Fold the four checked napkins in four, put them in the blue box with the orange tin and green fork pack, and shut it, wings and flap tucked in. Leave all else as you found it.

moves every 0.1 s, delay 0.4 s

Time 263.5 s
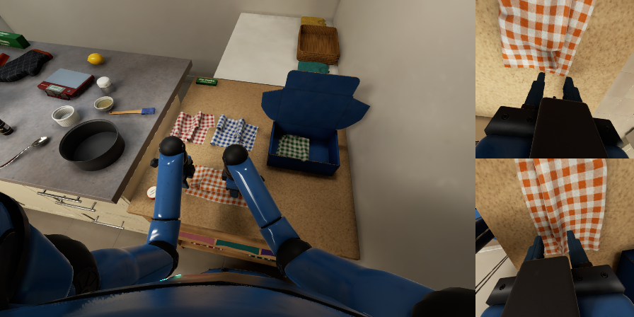C556 R500686342500600500521500598044e538641273 L451687351500600500478500402036e450647273 E507556

R501499505500495500500 L502499496500492500500
R501499506500493500500 L503498495500489500503
R501500507500491500500 L503498495500487500500
R501500509500489500500 L504498494500486500500
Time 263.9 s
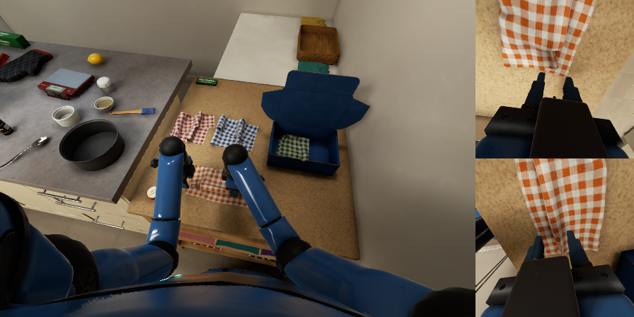C556 R500686342500600500519500598044e538641274 L451687351500600500481500402036e450648273 E507556

R501499509500489500500 L505498493500485500500
R501499509500490500500 L505499494500485500500
R501499509500490500500 L505499495500484500500
R501499508500489500500 L506498494500484500500
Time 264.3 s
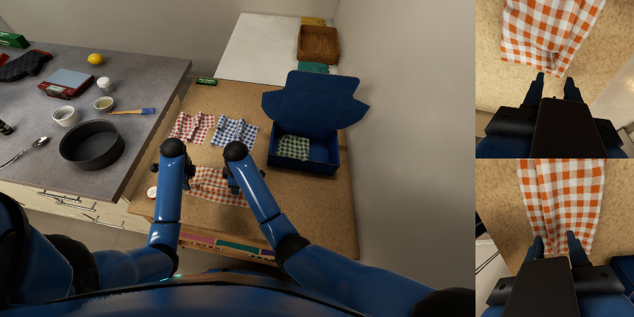C556 R500685346500600500505500600044e538640276 L452686348500600500501500400039e450648271 E507556

R501499508501489500500 L506498494500485500500
R501500508501490500500 L506499495500485500503
R500500508500490500500 L506500495500485500500
R500500508500489500500 L507500495499485499500
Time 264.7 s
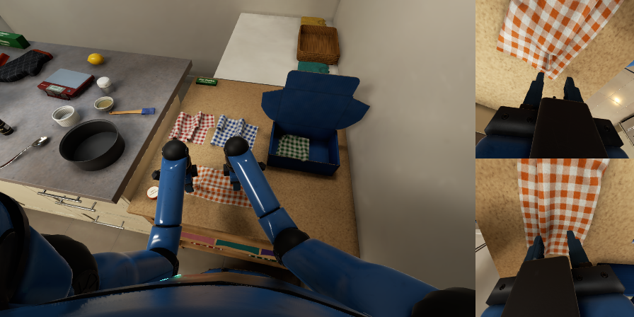C556 R501685350500600500489500599044e537638280 L455686346500600500525500403039e451648269 E507556

R500500507500489500500 L507499495499485499500
R501500507500490500500 L508499495500485500500
R501499507500490500500 L508499496500485500500
R500499506500489500500 L508499496500485500500
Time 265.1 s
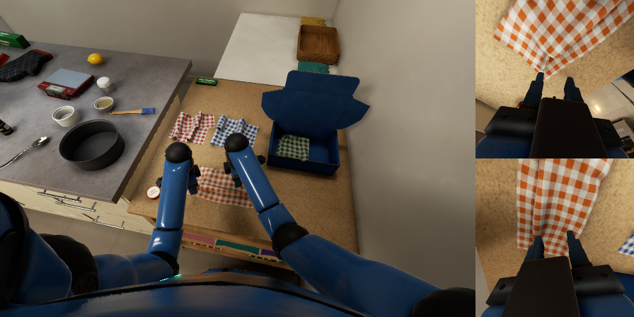C556 R501685353500600500473500596044e536637282 L458685343500600500547500412042e451649267 E507556

R500500506500489500500 L508500496500486500500
R499500506500488500500 L508501497500487500503
R498500506500487501500 L509500497501488499500
R497500506499486501500 L509500497501489499500
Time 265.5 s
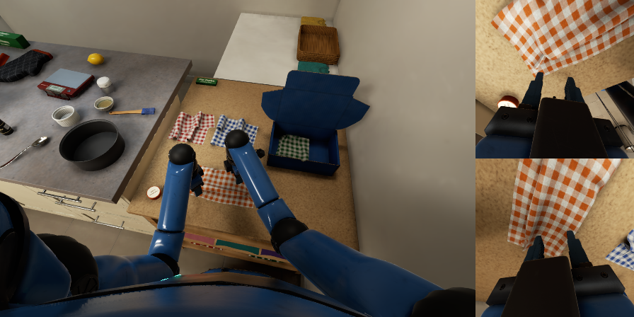C556 R501685356500600500457500590044e535635285 L461685342500600500566500425042e451649266 E507556

R496500505499485501500 L509501497501490499500
R495500505499484501500 L510501498501491499500
R494501505499485501500 L511501497501491499500
R492501506499485501500 L511501497501490499500
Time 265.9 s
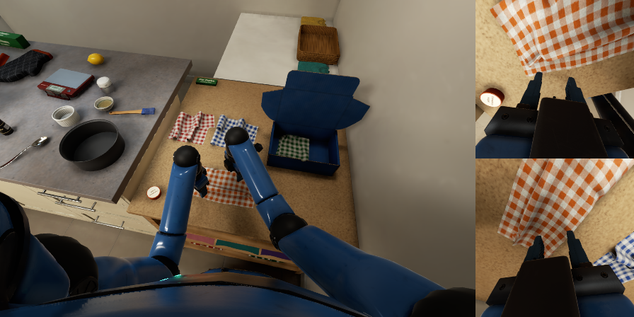C556 R500685359499600499440501580044e535633288 L465685340500600501579500439045e452649264 E507556

R491501506499485501500 L512501497501490500500
R491502505499485501500 L512501498501490500500
R490502505499485501500 L512502498501491499500
R489502505499485501500 L512503497501491499500
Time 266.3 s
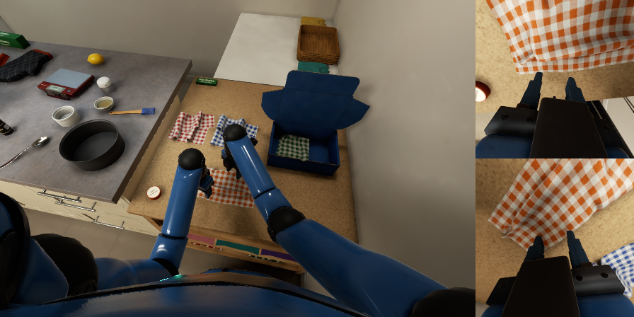C556 R498686362498600497423501564044e533630291 L470686339501600503587500451045e452649263 E507556

R489501505499485501500 L513503497502490499500
R489501505499485501500 L513502498502490499500
R490502504499486501500 L512502498501492499500
R491502504499489501500 L510502499501493499500
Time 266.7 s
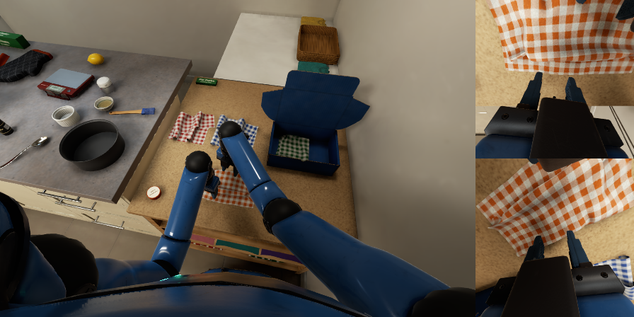C556 R493687364498600494410501544044e529625296 L475687338501600504594501465045e452649262 E507556

R493501503500492500500 L508501499500494500500
R495500502500494500500 L505500499500496500500
L502500500
hold
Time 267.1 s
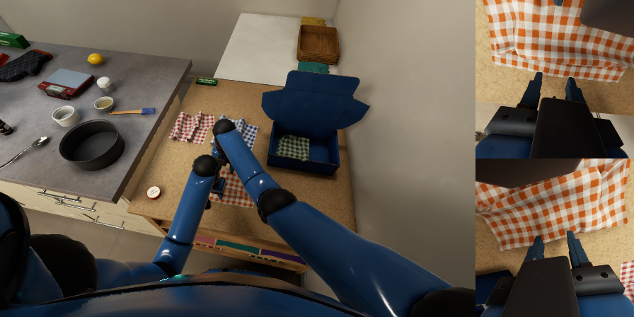C556 R489688366498600492403500524044e526620300 L480688337501600507598500478045e453649261 E507556

hold
hold
hold
R500502500 L500501500
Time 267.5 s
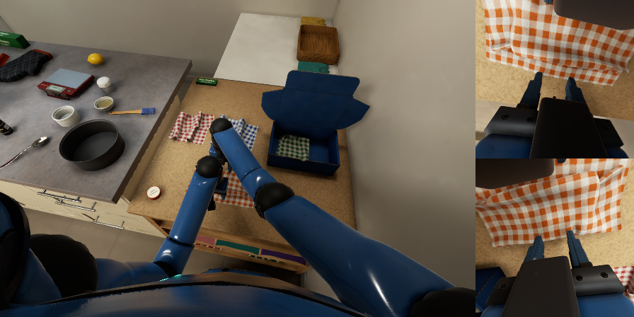C556 R487688367499600491402500519044e525618301 L482688337501600507598500481045e453649261 E507556

R499504500 L500503500
R499506499 L500506500
R499508499 L500509500
R499510499 L499511500499500500500
R499511500 L499511500
R499511499501500500500 L500510501
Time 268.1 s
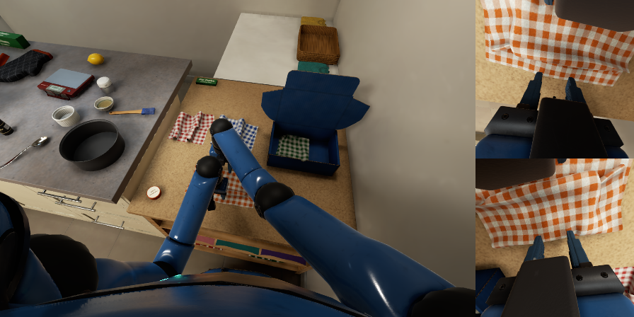C556 R487689367499600491402500519044e525618302 L482689337501600507598500481045e453649261 E507556

R499509499 L500509501
R500507499 L499506500499501500500
R500504500 L499504500
L500502500500500500500
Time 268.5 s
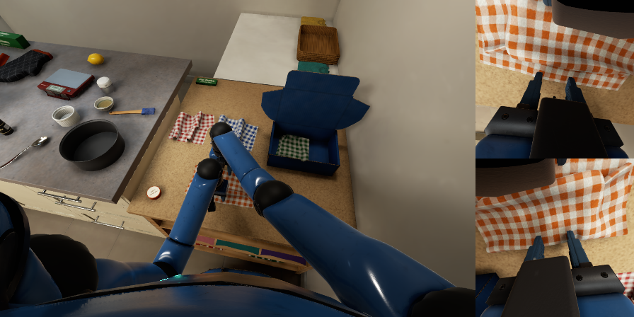C556 R487694366499600492402500519044e524616302 L481694337501600506598500481045e453649260 E507556

R500500500
hold
hold
hold
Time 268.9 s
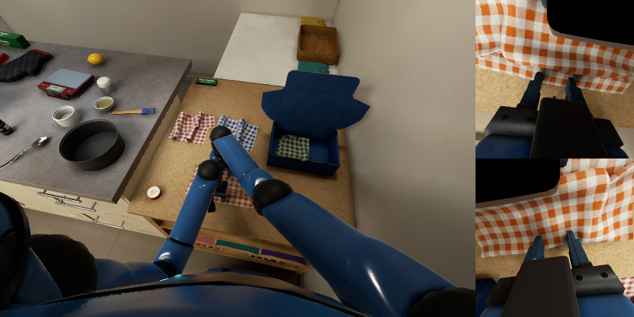C556 R487697366499600492402500519044e523615303 L481697338501600505598500480045e453649261 E507556

hold
L500499499
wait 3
R500501500 L500501500
R500503500 L500503500
R500504500 L500504500
L500505500
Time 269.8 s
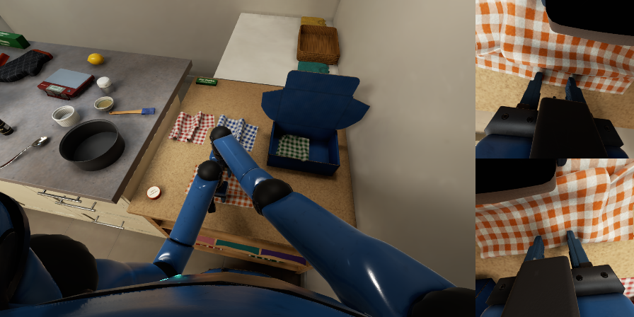C556 R487697366499600492402500519044e523616303 L481697337501600505598500481045e453649260 E507556

R500501499 L500504500
L500501500500500500497
R500502500
hold
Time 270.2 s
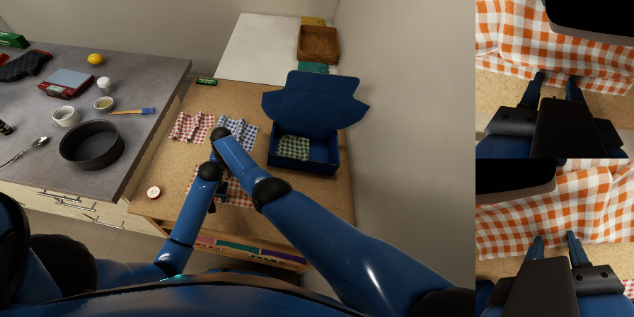C556 R487698366499600492402500519044e523615304 L481698337501600505598500481045e453649260 E507556

R500502500
R500503500 L500502500
R500503500500500500495 L500502500500500500497
hold
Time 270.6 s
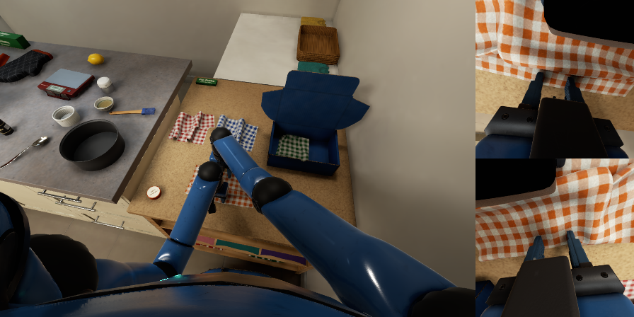C556 R486698366499600492402500519044e523614304 L481698338501600505598500481042e452649261 E507556

R500503499500500500490 L499502500500500500496
hold
R500503499499500500496 L500503500500500500495
hold
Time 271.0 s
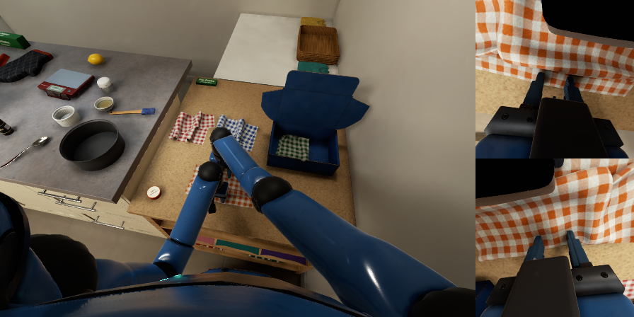C556 R486698367498600493402500519042e523614304 L481698338501600505598500481039e452649261 E507556

R500504499500500500496 L499502501500500500496
hold
R501504499499500500495 L500502500500500500495
hold
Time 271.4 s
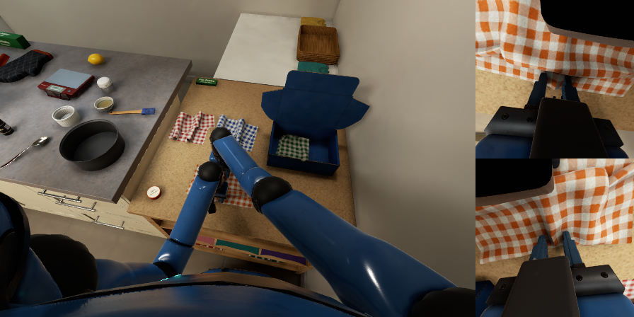C556 R486698367498600492402500519031e523614304 L481698338501600505598500481030e452649261 E507556

R500503499499500501495 L500502500500500500496
hold
R500503499500500500495 L499503500500500500495
hold
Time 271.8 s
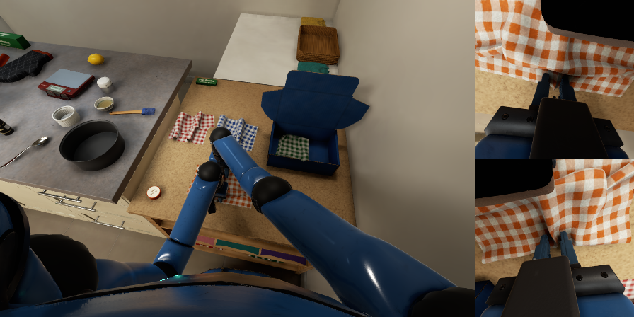C556 R486698367499600493402500519023e523614304 L481698338501600505598500481022e452649261 E507556

R500503499500500500496 L499502500500500500496
hold
R500502499499500500497 L499502500500500500497
hold
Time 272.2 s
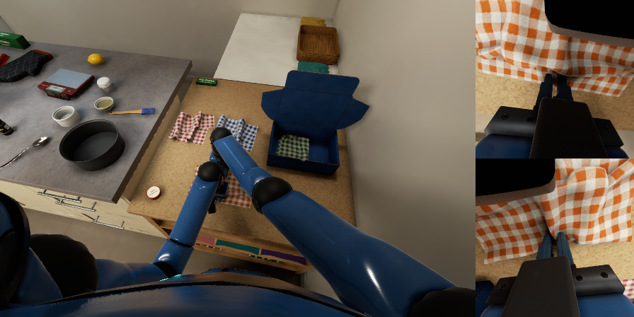C556 R486698366498600493402500519013e523615304 L481698338501600505598500481013e452649261 E507556

R500503500 L499502500499500500495
hold
hold
L500503500500500501500
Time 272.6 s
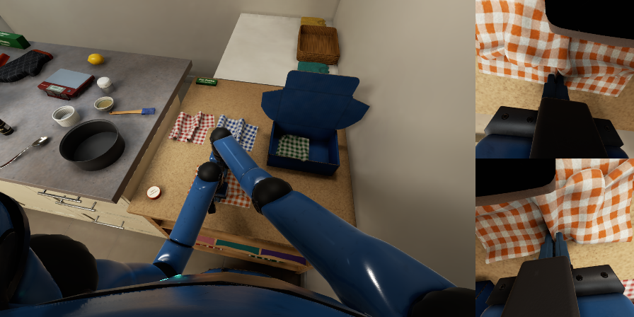C556 R486698366499600493402500519006e523615304 L481698338502600506598500481003e452649260 E507556

R500502500500500501490
hold
R500503499 L499502500
hold
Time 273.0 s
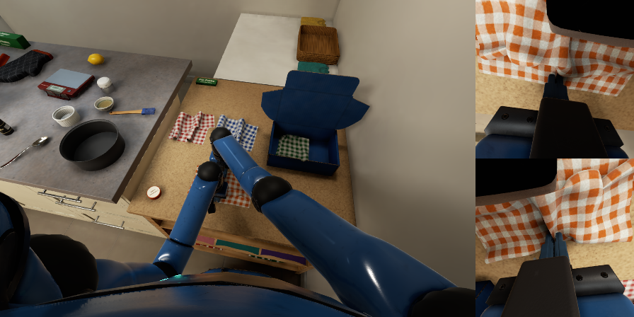C556 R486698366499600492402500519006e523614304 L481698338501600505598500481002e452649261 E507556

hold
hold
hold
hold
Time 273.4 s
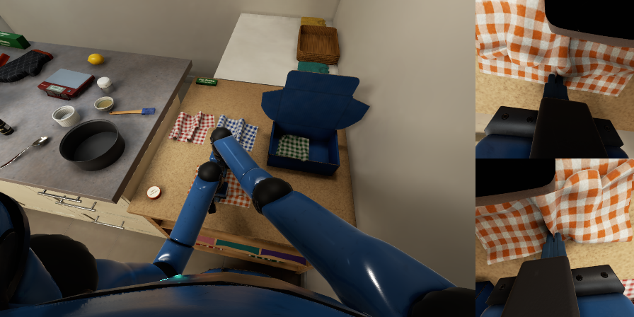C556 R486698366498600493402499519002e523615304 L481698338501600505598500481002e452649261 E507556

R500500500 L500499500
R500497500 L500496500
R500490500 L500490501
R500484500 L500484500
R501481499 L500481500
R501480499 L500479500
R501480500501502499500 L500479500501501500500
R501480501502503499500 L500480501503503500500
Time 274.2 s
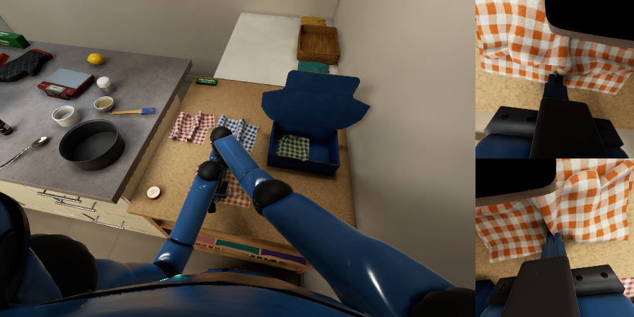C556 R486695366498600493402499519002e524617301 L481695337501600505598500481002e453649261 E507556

R504480501504504500500 L501481502504505500500
R507481500506505500500 L502481501505505499500
R509483500505505499500 L504482501506505499500
R509485500504505499500 L504486501505505500500
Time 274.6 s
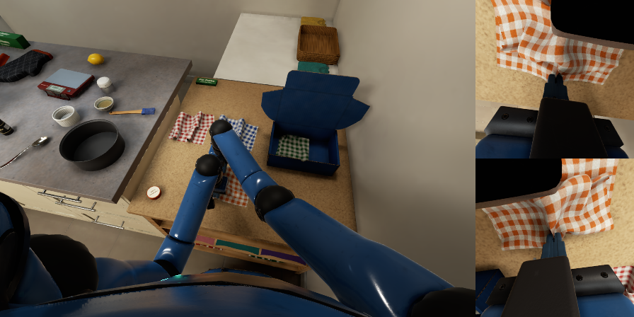C556 R487686366498600494402500521002e525620299 L481686338501600507598500479002e453649262 E507556

R507490500503504500500 L502490501503503500500
R504494500502502500500 L501493501502502500500
R502497500
hold
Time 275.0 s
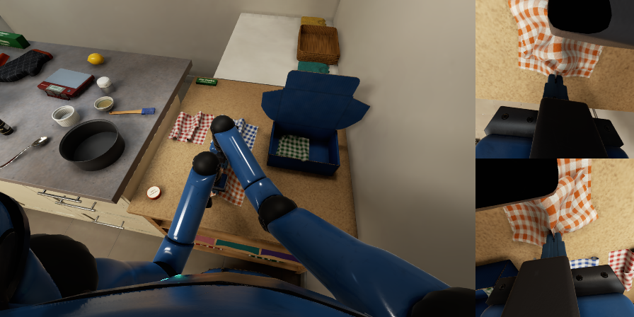C556 R490678367499600502404498528002e528626295 L482678339503599515596501472002e453649261 E507556

L500500500
hold
R500499500501501500500
R501498500501502500500 L500498500501502500500
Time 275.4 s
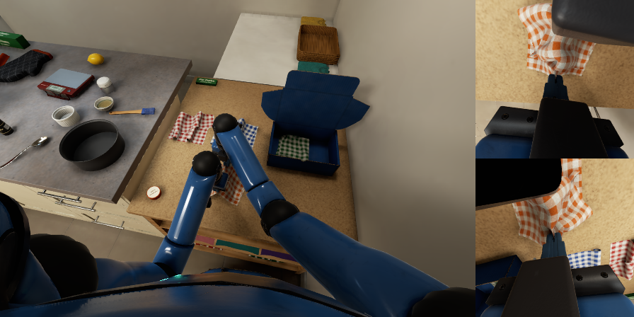C556 R492676366499600504405497530002e529627293 L483676339503599517595502469002e453649261 E507556

R503496500501504500500 L500495501502504500500
R505492499502506501500 L500492501502506501500
R508489498504509502500 L501489502503509502500
R510487498504511502500 L502487503504511502500
R511486498504512501500 L502486503505512502500
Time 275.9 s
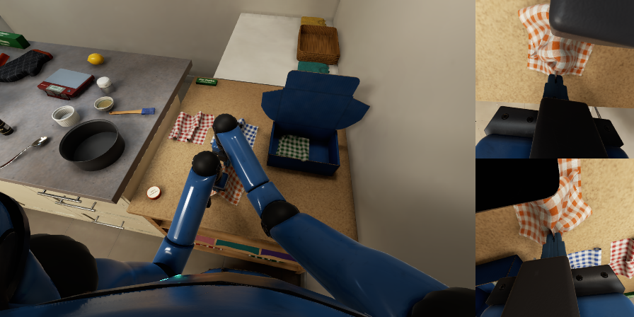C556 R492675366499600506406497534002e529628293 L483675339504598518594503467002e453649261 E507556

R512487497505513501500 L501487503505512502500
R513488497505513502500 L502488504505513502500
R514489497505512502500 L502489504505513502500
R514491498505512502500 L503491504505512502500
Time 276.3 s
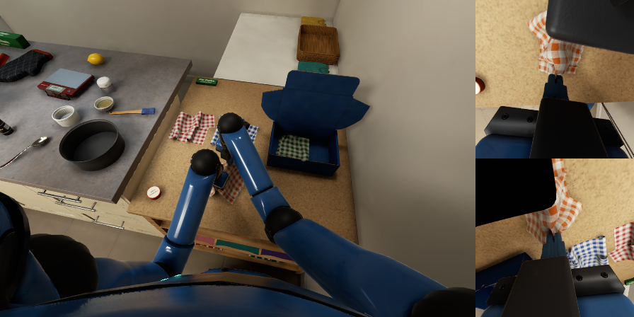C556 R496669366498599512412492547002e532631289 L483669340504597523588508453002e453649261 E507556

R515494497504513502500 L503493505505512502500
R515494496504513503500 L504494505505513503500
R516495496504513504500 L505495505504513504500
R517496495504512504500 L507495506504512504500
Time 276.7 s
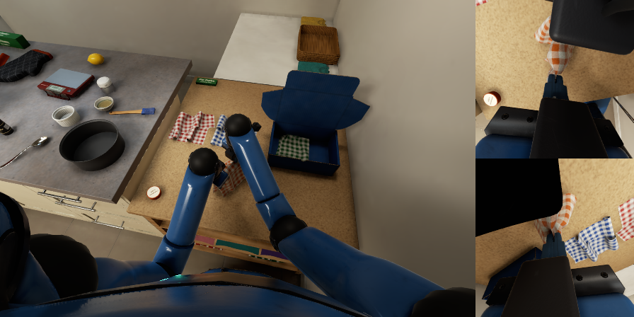C556 R502664364498598521423485562002e536635285 L484665342506595530577514438002e453649262 E507556

R517496495504512504500 L509496506504512504500
R517497494504513504500 L511496506504512505500
R518497494504513504500 L512496506504513505500
R519497494504512504500 L514497507504513504500
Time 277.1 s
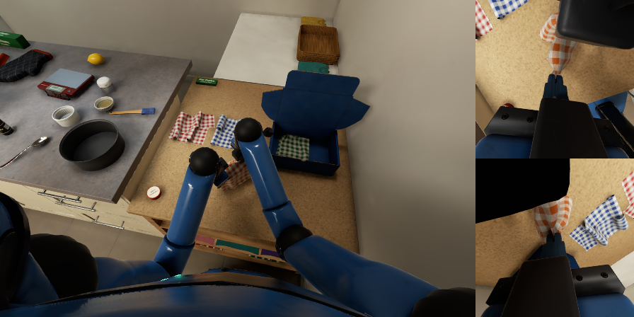C556 R509662363497596527438477575002e540639280 L486662345508594534562522425002e454649262 E507556

R520497495504512504500 L515497507504512504500
R521498495504513504500 L515497507504512504500
R521498495504512504500 L516498507504513504500
R521498496504512504500 L517498507504512504500
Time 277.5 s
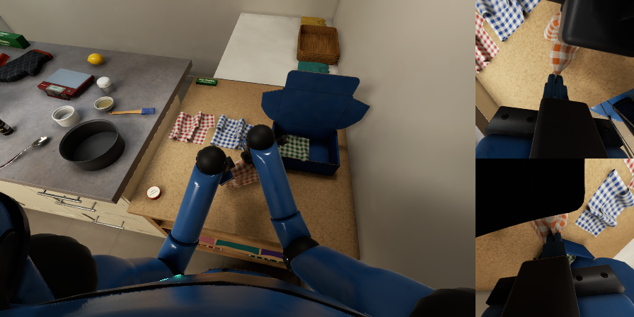C556 R517661360496594534455468584002e544642274 L492661348508592538545531416002e456649265 E507556

R522499497503512504500 L518499507504511504500
R523500497503511504500 L518499508503511504500
R523500497503510504500 L520499507503511504500
R524499497503510504500 L522500507503510505500
